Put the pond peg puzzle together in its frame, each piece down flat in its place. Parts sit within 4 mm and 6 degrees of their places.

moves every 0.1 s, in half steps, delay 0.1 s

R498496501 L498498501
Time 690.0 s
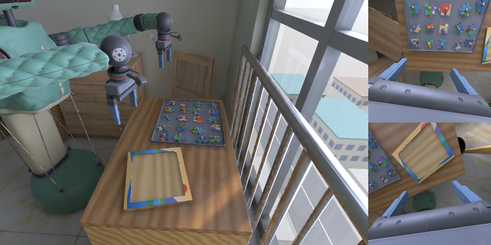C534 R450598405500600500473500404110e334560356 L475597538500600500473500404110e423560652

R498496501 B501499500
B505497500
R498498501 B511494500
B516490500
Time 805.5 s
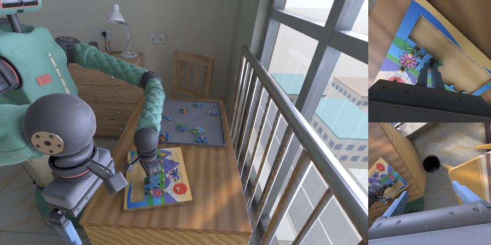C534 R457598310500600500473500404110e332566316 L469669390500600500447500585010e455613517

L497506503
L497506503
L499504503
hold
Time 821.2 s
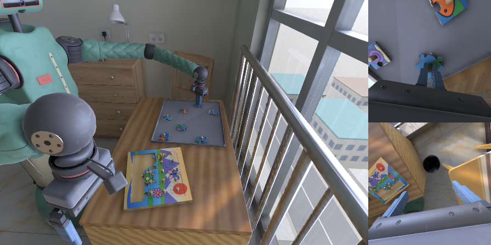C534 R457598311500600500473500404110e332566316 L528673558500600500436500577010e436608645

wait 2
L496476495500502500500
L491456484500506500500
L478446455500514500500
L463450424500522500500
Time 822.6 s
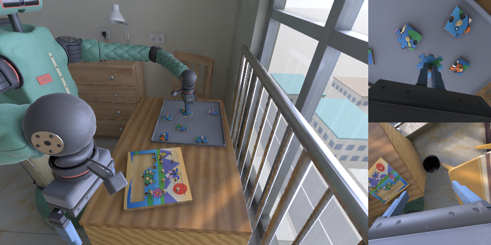C534 R457598310500600500473500404110e332566316 L506661508500600501481500598010e449607624

L449498389498534501500
L448498387500534500500
L449496389500534500500
L448496387498534501500e529506400
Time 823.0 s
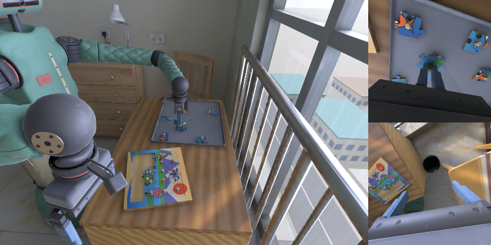C534 R457598310500600500473500404110e332566316 L495661484500600501506499600010e456609607

L446498388498534501500e526504394
L447498390499532498500
L447496390499532498500
L447496385498534501500
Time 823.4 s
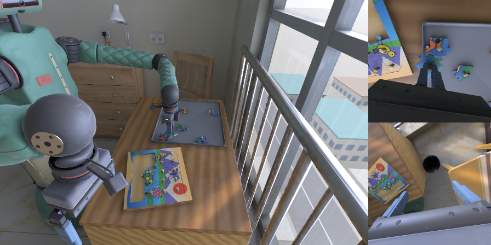C534 R457598310500600500473500404110e332566316 L484661459500600500531500595010e462609587

L449498389498534501500
L445500386500534500500
L449502389499534498500
L451504395497532499500
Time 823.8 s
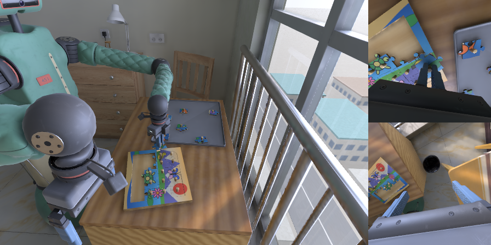C534 R457598310500600500473500404110e332566316 L473662434500600501554500584010e464610564

L459508413498526501500
L467508434500520500500
L481504464499512498500
L490500485497506499500
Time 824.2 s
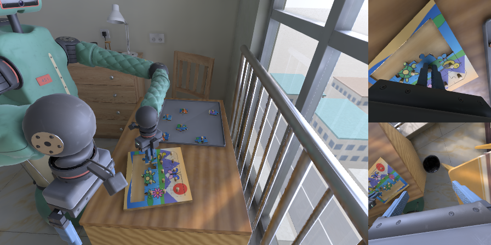C534 R457598310500600500473500404110e332566316 L465664417500600501568500573010e462610545

L497498497498502501500
hold
hold
hold
